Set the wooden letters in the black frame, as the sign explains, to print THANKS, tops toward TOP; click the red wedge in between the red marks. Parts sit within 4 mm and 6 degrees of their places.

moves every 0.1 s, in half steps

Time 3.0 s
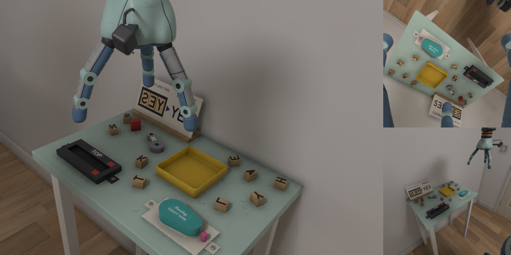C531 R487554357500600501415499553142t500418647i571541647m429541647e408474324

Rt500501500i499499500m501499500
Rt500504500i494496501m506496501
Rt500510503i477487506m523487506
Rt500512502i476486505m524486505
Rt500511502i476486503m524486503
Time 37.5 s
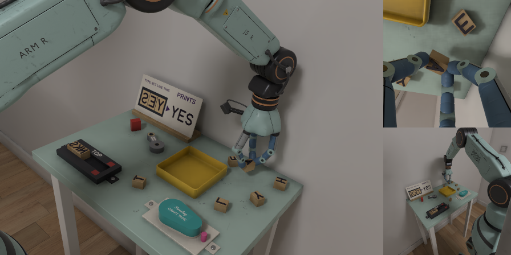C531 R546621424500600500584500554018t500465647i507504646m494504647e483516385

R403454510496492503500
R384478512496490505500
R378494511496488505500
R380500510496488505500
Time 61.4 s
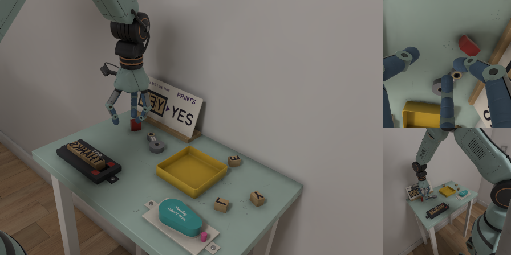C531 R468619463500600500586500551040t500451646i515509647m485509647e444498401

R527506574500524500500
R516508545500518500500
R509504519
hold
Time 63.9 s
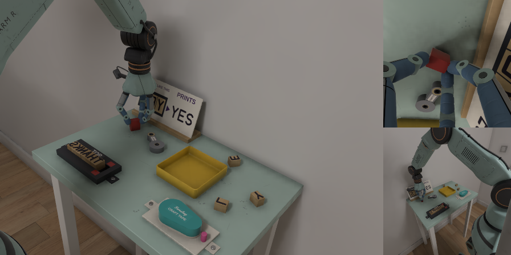C531 R471627472500600500591500541018t500465647i507504647m493505647e447509409

hold
hold
R500480500
R498458495
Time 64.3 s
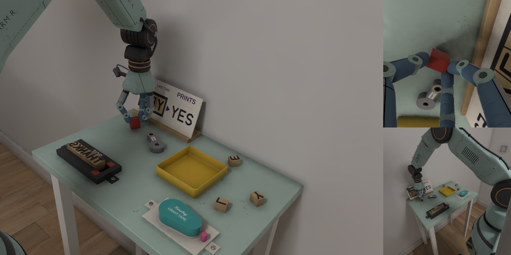C531 R471625472500600499591500541018t500465647i507504647m493505647e446509409

R490442464502494501500
R483438428500488504500
R479454399498482508500
R475480384496476509500
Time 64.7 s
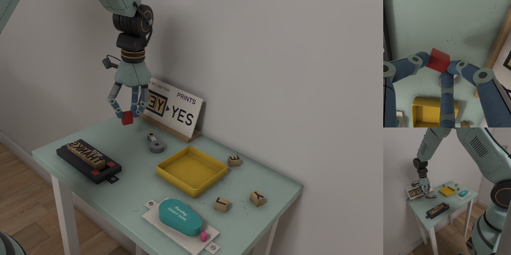C531 R467614455497600500587503550018t500465647i507504647m493505647e444495398

R473494379496474509500
R472500376496474509500
R472506376493474510500
R473512388493474510500
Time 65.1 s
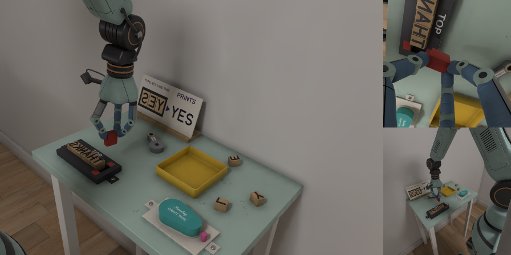C531 R462614432492600496576509564018t500465647i507504647m493505647e442485385

R482522421494480508500
R490528456496486505500
R495520482496492503500
hold
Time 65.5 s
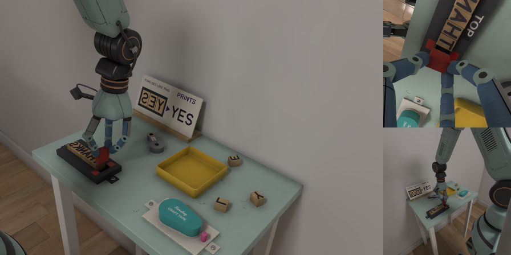C531 R459618420488599493568514572018t500465647i507504647m493505647e442484383

hold
R500516500499500502500
R502530501
R502528501
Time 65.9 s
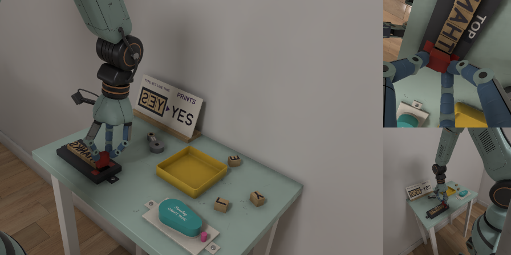C531 R459622420487599492568515572018t500465647i507504647m493505647e444486385

R500516500
R502510501
R503506504501500498500
R500504500508500493500
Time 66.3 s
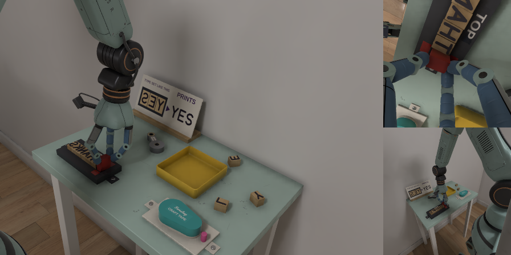C531 R460624421488599492568514572018t500465647i507504647m493505647e445488387

R494504495515500487500
R494506493515500487500
R495506496511500492500
R498504499506500496500
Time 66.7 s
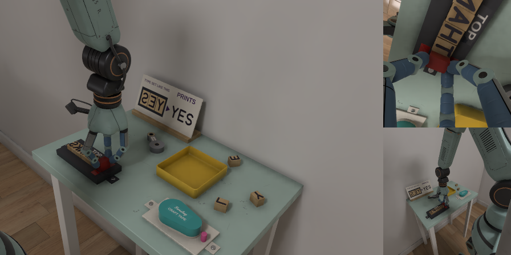C531 R459625420496600502569502573018t500465647i507504647m493505647e443485385

hold
hold
Rt500489500i507504500m492504500
Rt500473498i510506499m490506499
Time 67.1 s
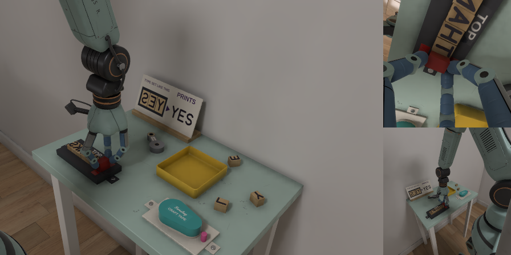C531 R459626420496600503569501573025t500460647i509505647m490505646e443485384

Rt500472497m490506499
Rt500487498i507504500m494504500
Rt500505501i502501501m499500501
Rt500511502i499499501m502499501
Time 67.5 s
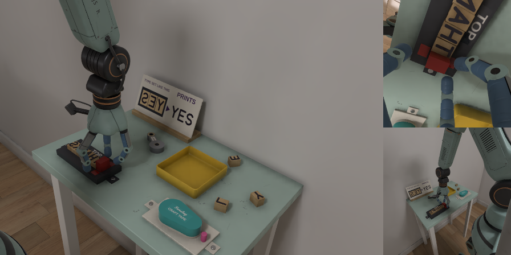C531 R459626420496600503569501573047t500444646i517510647m483510646e443485384

Rt500509501i498499500
Rt500505500
hold
hold
hold
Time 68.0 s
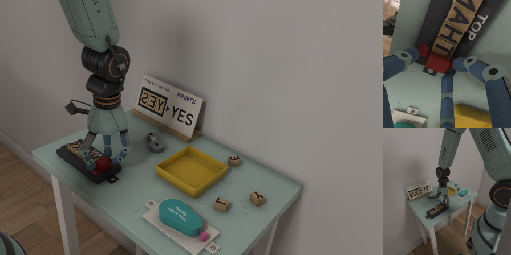C531 R459626420496600503569501573040t500451646i515509647m485509647e443485384

R500482500
R502466505501498498500
R514468526505494489500
R523482544508490479500
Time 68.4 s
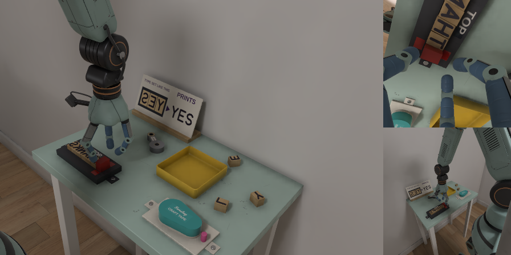C531 R461620424502600505566495575040t500451646i515509647m485509647e440483381

R519498535508492484500
R507510512
R505512498
R507512494
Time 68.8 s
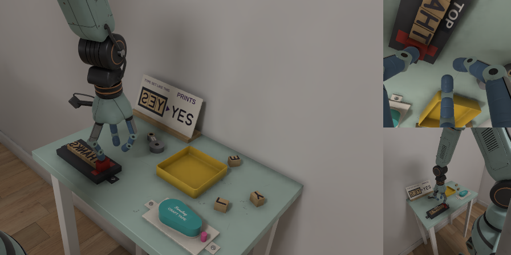C531 R463622426506600508564490576040t500451646i515509647m485509647e440484383

R506518496
R503526499t500500501
R504534502
R504538502t500498503
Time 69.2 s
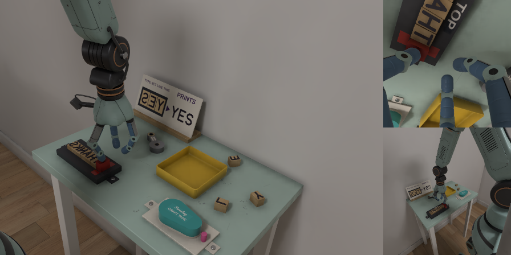C531 R463623426503600505564494576038t500453645i515509647m485509647e442485385

R504534502t500496505
R505526503t500496506
R505520504
R504516502t500492504
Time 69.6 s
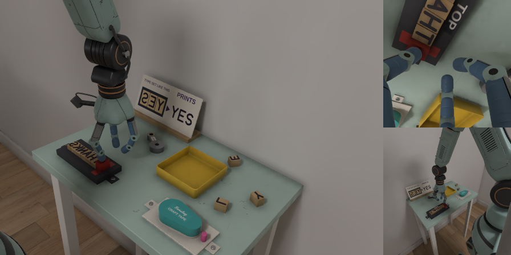C531 R463622426502600504564496577038t500454648i515509647m485509647e442485385

R502510501509502491500t500491502
R500506500t500491500
R500496500
R499486497
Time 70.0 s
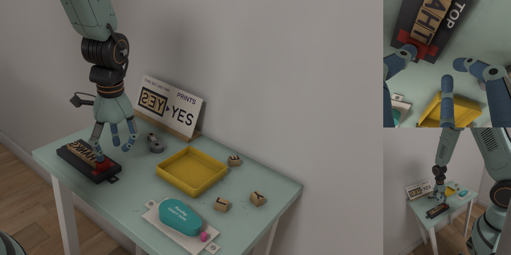C531 R463621426505600506564492576043t500446649i515509647m485509647e441484384

R499486497
hold
hold
hold
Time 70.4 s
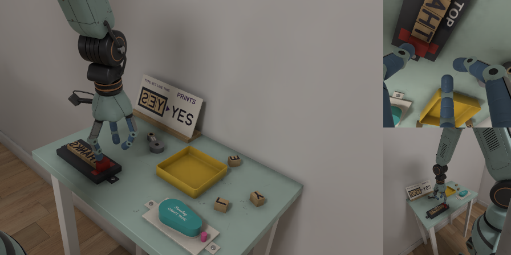C531 R463620426506600507564490576044t500445649i515509647m485509647e440483382

R481500480492500507500
R463502461484500515500
R472516469488500512500
R490530489
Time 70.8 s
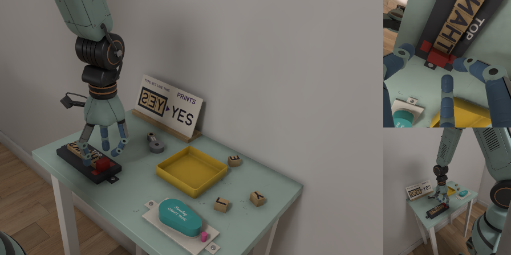C531 R458621420499600500565500576044t500444649i515509647m485509647e440483382

R500530500
R500522500
R500512500
hold
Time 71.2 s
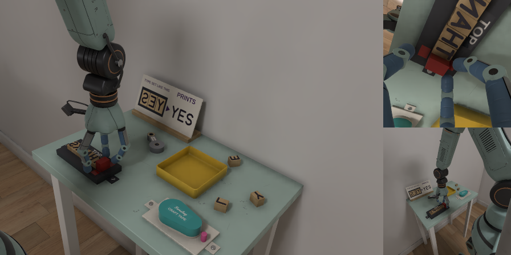C531 R458626420499600500565501576044t500444649i515509647m485509647e442486386

R500500500
hold
Rt500508500i498499500m502499500
hold
Rt500508500i498499500m502499500
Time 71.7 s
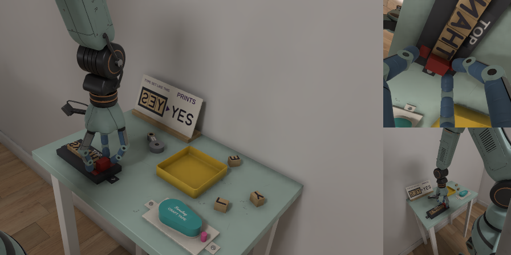C531 R458626420499600500565501576037t500451649i513508647m487508647e442486386

Rt500508499i498499500m502499500
Rt500508499i498499500m502499500
Rt500508499i498499500m502499500
Rt500508499i498499500m502499500
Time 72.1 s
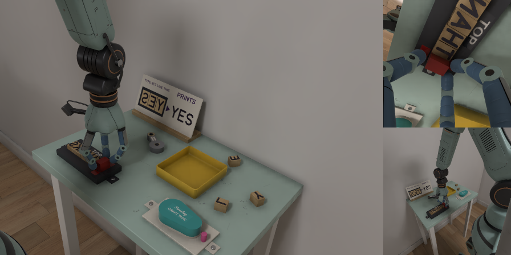C531 R458626420499600500565501576028t500461648i511507647m489507647e442486386

Rt500506499i498499500m502499500
Rt500504499i498499500m502499500
Ri498499500m502498500
Rt500503499i498498500
Rm501498500
Rm501497500
Ri499497500
Rm501496500
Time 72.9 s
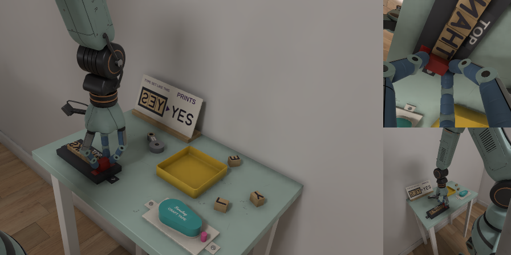C531 R458626420499600500565501576022t500465647i509505648m490506648e442486386

R500498500498500499500t500503499m502496499
R500496500i498497499m503495498
hold
R501496498
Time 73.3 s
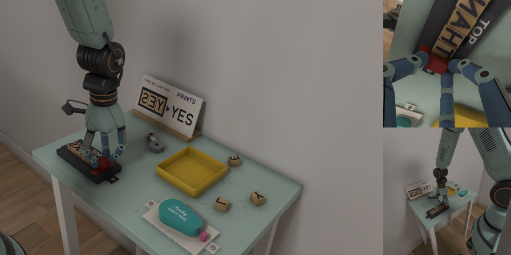C531 R458625420499600499565501576021t500464647i509505648m491505648e441485386

hold
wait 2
Rt500493501i502501500m498501500
hold
Rt500492501i502501500
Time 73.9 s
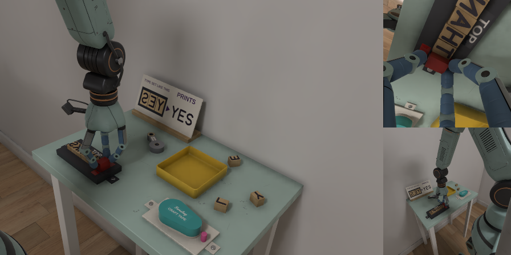C531 R458625420499600499565501576024t500461648i510506648m491505648e441485385

Rt500495500i502501500m497500500
Rt500496499i502501500
Rt500497499i502501500m497500500
Rt500496499i502501500m497500500
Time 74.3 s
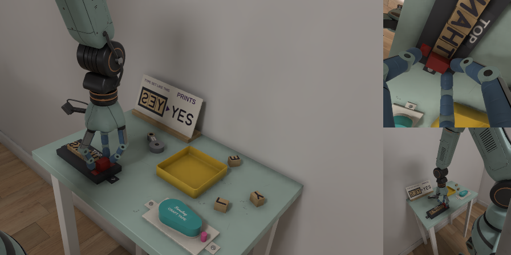C531 R458625420499600499565501576033t500454647i512507648m488506648e441485385

Rt500496499m498501500
Rt500497500
Rt500499500i501501500m499502500
Ri502501500m499502500
Rt500501500m498502500
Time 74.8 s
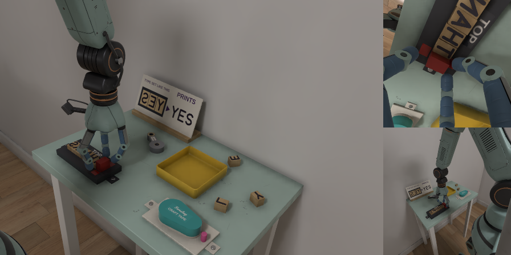C531 R458625420499600499565501576039t500450647i514508648m486508648e441485385

R500498500i501501499m499501499
R500482500i500500499m500500499
R497462501
R489440510
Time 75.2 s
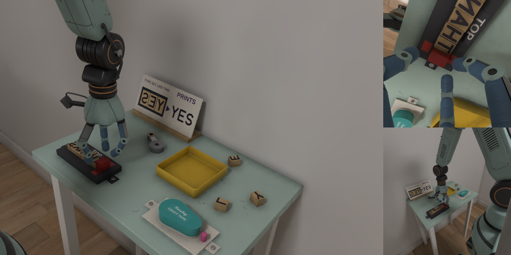C531 R458619420499600499565501576040t500451647i515508647m485508647e439483382

R476426522
R458420538
R443426551500500500500
R436440556
